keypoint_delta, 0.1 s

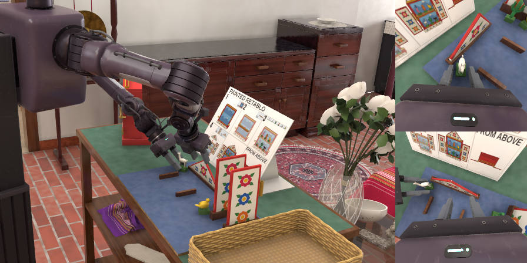R 40 692 1500, 31 85 43, 81 0 -59, 40. L -29 793 1649, 66 67 -33, -44 0 -90, 36. Base. Camera 825, 2 37 93, 100 -4 0

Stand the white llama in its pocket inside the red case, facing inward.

R500500500 L503503499515500532483500467 B500500500
